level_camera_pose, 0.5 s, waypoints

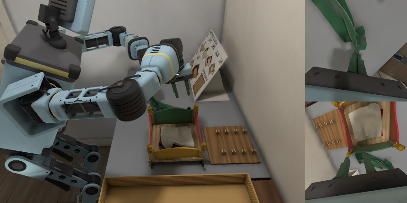R 86 546 816, 21 98 -1, -98 21 2, 38. L -67 673 1043, -1 100 0, -95 -1 -30, 2. Base. Camera 1527, -4 58 81, 100 7 0
R522636454521598499402521502038 L483668511499600500405499470002 B500500500

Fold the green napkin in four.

L485666525499600500401499485001
